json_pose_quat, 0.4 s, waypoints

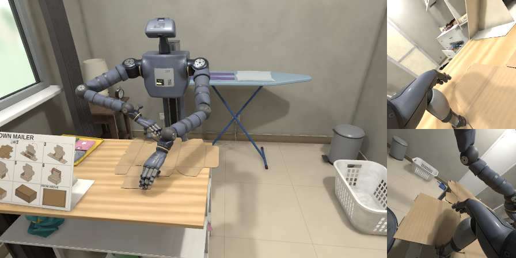R 345 -36 22, 6 23 -97, 21 95 23, 96, tips 18 -10 122, 21 106 124, 4 106 125, -13 107 122, -28 105 102. L 755 59 25, 21 -9 -97, -90 38 -23, 96, tips 16 10 122, 21 -106 124, 4 -106 125, -13 -107 122, -28 -104 102. Base. Camera 1597 385 745, -87 -13 -47, -12 99 -3
{"right": {"position": [0.345, -0.036, 0.022], "rotation": [0.017, 0.107, 0.987, 0.117], "gripper": 0.096, "thumb": [0.018, -0.010, 0.122], "index": [0.021, 0.106, 0.124], "middle": [0.004, 0.106, 0.125], "ring": [-0.013, 0.107, 0.122], "little": [-0.028, 0.105, 0.102]}, "left": {"position": [0.755, 0.059, 0.025], "rotation": [0.064, -0.549, 0.827, -0.098], "gripper": 0.096, "thumb": [0.016, 0.010, 0.122], "index": [0.021, -0.106, 0.124], "middle": [0.004, -0.106, 0.125], "ring": [-0.013, -0.107, 0.122], "little": [-0.028, -0.104, 0.102]}, "base": [0.000, 0.000, 0.000]}

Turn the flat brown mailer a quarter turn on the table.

{"right": {"position": [0.343, -0.034, 0.021], "rotation": [0.016, 0.105, 0.987, 0.121], "thumb": [0.019, -0.008, 0.122], "index": [0.021, 0.105, 0.124], "ring": [-0.013, 0.107, 0.121]}, "left": {"position": [0.756, 0.055, 0.023], "rotation": [0.067, -0.546, 0.829, -0.101], "thumb": [0.018, 0.009, 0.123]}}
